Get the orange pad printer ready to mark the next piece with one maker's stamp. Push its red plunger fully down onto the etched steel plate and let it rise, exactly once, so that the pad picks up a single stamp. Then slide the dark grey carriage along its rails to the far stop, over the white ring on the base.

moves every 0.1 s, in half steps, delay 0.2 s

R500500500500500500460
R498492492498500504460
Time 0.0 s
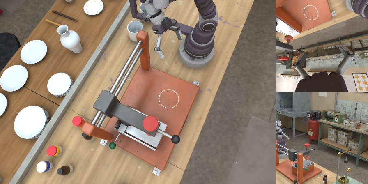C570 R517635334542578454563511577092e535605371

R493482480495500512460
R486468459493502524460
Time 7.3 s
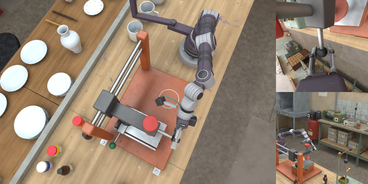C570 R517655260476573436516568572029e542627332

R522498539508502496500
R533498562512502495500
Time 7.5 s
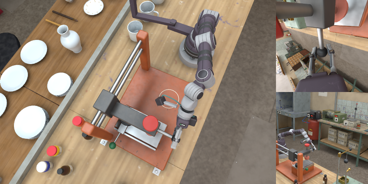C570 R517655260476573436516568572029e542627332

R543498581514502495500e464446564
R551498595518502493500
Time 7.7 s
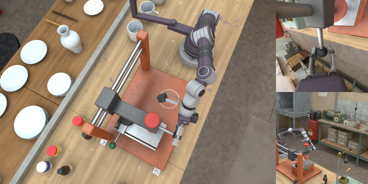C570 R519655263476575438518566573029e540623335

R556498603521502491500
R558498605523502491500
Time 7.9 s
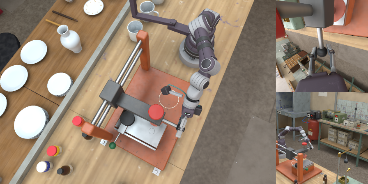C570 R523655271477578441519563575029e537618341

R556498601521504491500
R551498591518504493500
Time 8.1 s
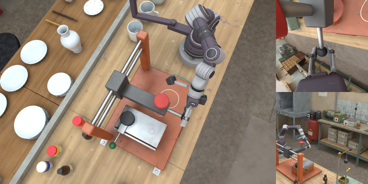C570 R527655280478581446521558579029e534614347

R542500577516502493500
R533500558514502495500
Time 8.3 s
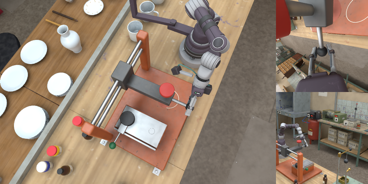C570 R532655289479584451523553581029e534610353

R524500541512502495500
R518500529
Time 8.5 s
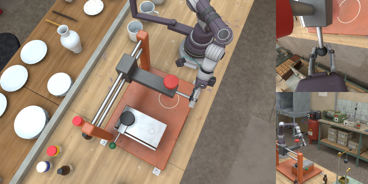C570 R535655295480587454524550583029e535608358

R513500519
hold
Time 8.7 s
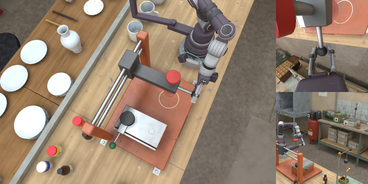C570 R537655298481588456525548584029e536607360

hold
hold
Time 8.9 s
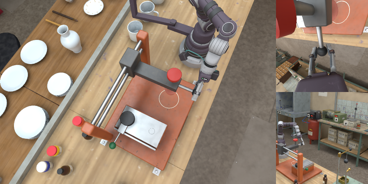C570 R538655300481588457526547585029e536606361

R504500502502500498517
hold
hold
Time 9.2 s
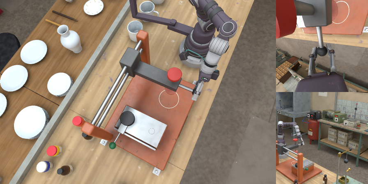C570 R538655300481588457526546585029e536606362

hold
hold
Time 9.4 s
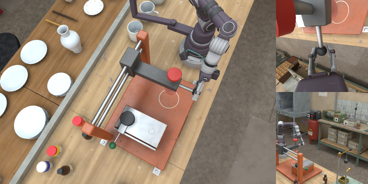C570 R538655300481589458526546585034e536606361

hold
R500498500502498500540
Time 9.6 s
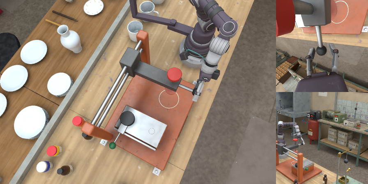C570 R538655301481589458526546585046e536606361

R504488504500494500540
R509472511500488500540
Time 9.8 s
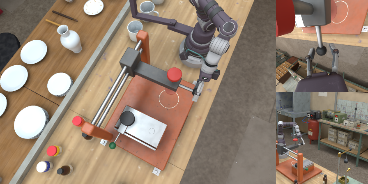C570 R538655301482589458526545585047e536606361

R521452513500478500536
R533440512500472500500
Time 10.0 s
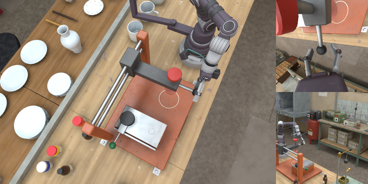C570 R539653301482589458524545586060e536606362

R548436505500468500500
R556442497500468500500
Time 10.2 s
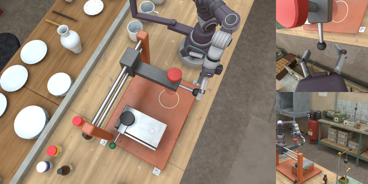C570 R541649302485589457518545587077e537605364

R555454489500472500500
R545468487500478500500
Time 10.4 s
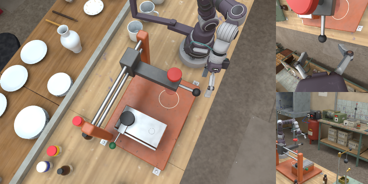C570 R545643303490589456509545589092e539604365

R527482492500486500500
hold
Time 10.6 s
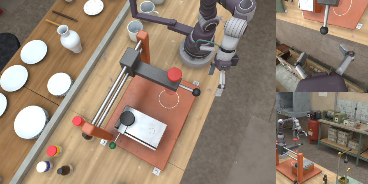C570 R550639302493589455502545589092e543603365

hold
hold
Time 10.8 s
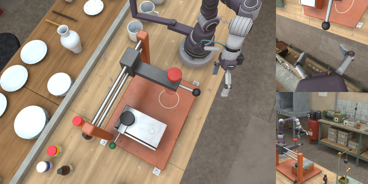C570 R552638301495589455499545589092e546602365

hold
hold
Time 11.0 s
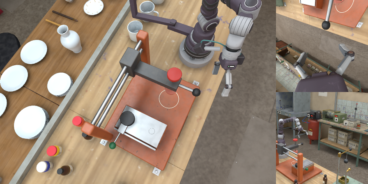C570 R552637301495589455498545589092e546602365

hold
hold
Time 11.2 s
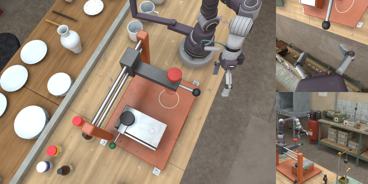C570 R552637301495589455498545589092e546602365

hold
hold
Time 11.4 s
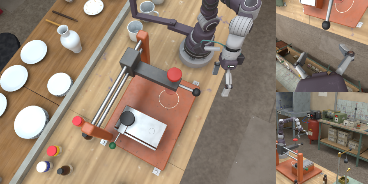C570 R552637301495589455498545589092e546602365

hold
hold
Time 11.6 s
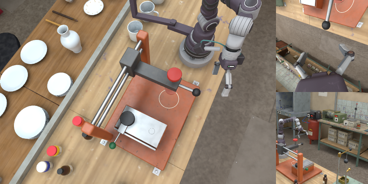C570 R552637301495589455498545589092e546602365

done
